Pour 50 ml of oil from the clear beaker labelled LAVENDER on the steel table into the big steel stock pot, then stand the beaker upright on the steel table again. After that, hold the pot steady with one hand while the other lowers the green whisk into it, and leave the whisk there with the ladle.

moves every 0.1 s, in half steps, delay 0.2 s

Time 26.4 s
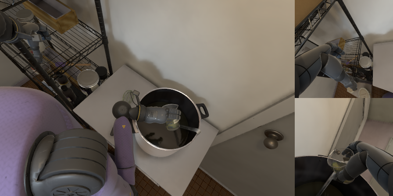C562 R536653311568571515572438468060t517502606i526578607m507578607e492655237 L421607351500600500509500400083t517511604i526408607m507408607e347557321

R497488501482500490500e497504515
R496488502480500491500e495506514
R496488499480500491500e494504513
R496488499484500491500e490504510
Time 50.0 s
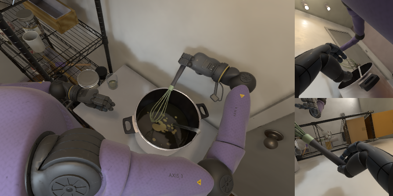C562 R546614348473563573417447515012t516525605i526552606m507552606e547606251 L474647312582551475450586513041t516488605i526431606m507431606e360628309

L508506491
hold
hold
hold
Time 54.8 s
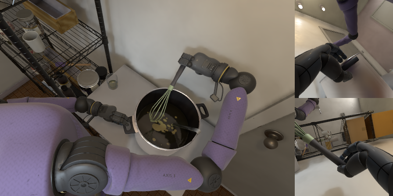C562 R546614348473563573417447515012t517525605i526552606m507552606e549621254 L488670307582550473452587515041t516488605i526431606m507431606e375645306

hold
Lt500496500i500505500m500505500
Lt500496500i500505500m500505500
Li500505500m500505500
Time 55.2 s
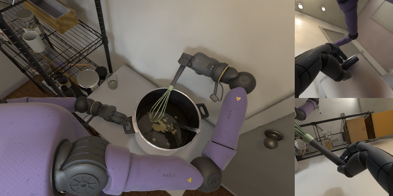C562 R546614348473563573417447515012t517525605i526552606m507552606e549621254 L487670307582550473452587515032t516484605i526436607m507436607e375645306

Lt500502500i500505500m500505500
Rt502522492i500485492 Li500505500m500505500
Li500505500m500505500
Li500505500m500505500
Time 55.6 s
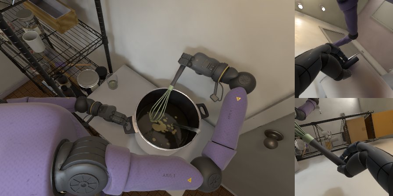C562 R546614348473563573417447515012t517525605i526552606m507552606e549621254 L487670307582550473452587515026t516483605i526442607m507442607e375645306

Li500505500m500505500
Li500505500m500505500
Li500505500m500505500
Li500499500m500505500
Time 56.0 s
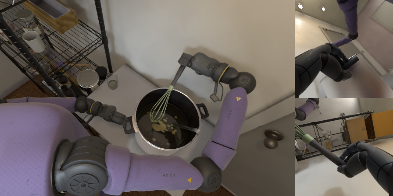C562 R546614348473563573417447515012t516525605i526552605m507552605e549621254 L487670307582550473452587515022t516484605i526447607m507447607e375645306

Lm500506499
Lt501496500i500503499m500502499
Lt501491499i500506497m500504498
Lt501486498i500509496m500505498
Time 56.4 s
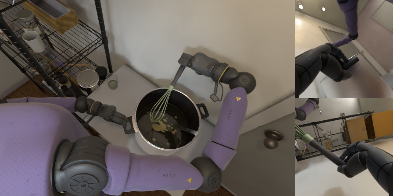C562 R546614348473563573417447515012t516525605i526552605m507552605e549621254 L487670307582550473453587515021t516484605i526449607m507449607e375645306

Lt501486497i500510495m500506497
Lt501487497i500511496m500507498
hold
hold
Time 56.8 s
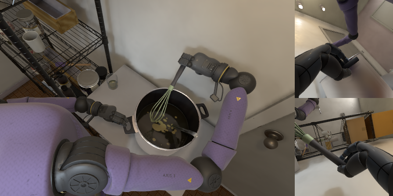C562 R546614348473563573417447515012t516525605i526552605m507552605e549621254 L487670307582550473453587515014t517479605i526450606m507450606e375645306

hold
hold
R494504498503498499500
R490512500507494497500
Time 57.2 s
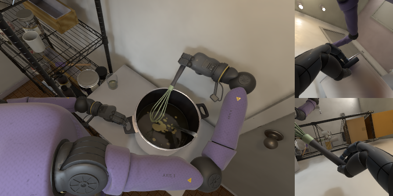C562 R546614348473563573417447515012t516525605i526552605m507552605e549621254 L487670307582550473453587515014t517480605i526450607m507450607e375645306

R483522503511490495500
R478532504513488495500
R472538502519486494500
R470542501522482493500
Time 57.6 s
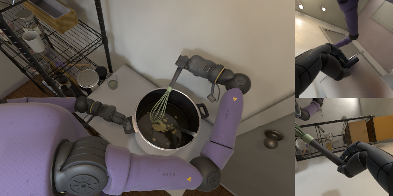C562 R543619349470559575414449506012t516525605i526552605m507552605e548623254 L487670307583550473453587515014t517480605i526450607m507450607e375645306

R471542497523480492500
R470538494523482492500
R468536490523482492500
R469532486523480492500
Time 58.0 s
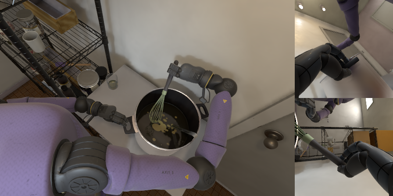C562 R538627350464549579412454489012t516525605i526552605m507552605e547626255 L487670307583550473453587515014t517480605i526450607m507450607e375645306

R470530484521480490500
R469528481521482490500
R469526478522482493500
R471526475522480493500
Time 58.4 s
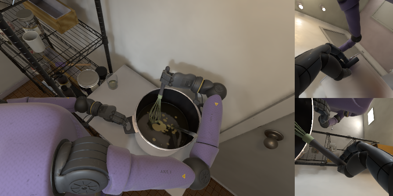C562 R531635347456538581412463469012t516525605i526552605m507552605e546631255 L487670307583550473453587515014t517480605i526450607m507450607e375645306

R471524472523480492500
R469524471523482492500
R468524468523482492500
R469524467521480490500
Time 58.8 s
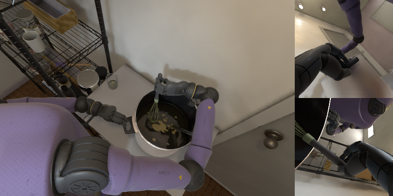C562 R525641343446528580416475452012t516525605i526552605m507552605e543637254 L487670307583550473453587515014t517480605i526450607m507450607e375645306

R467526463521480490500
R467530463522482493500
R468536466519484494500
R472540473515488493500
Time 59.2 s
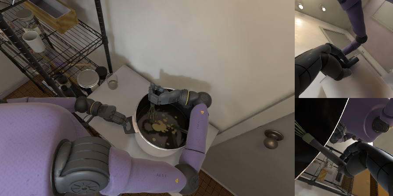C562 R518647336437519575423490437012t516525605i526552605m507552605e540641251 L487670307583550473453587515014t517480605i526450607m507450607e375645306

R480532484509492497500
R486524493504496498500
hold
R497502498
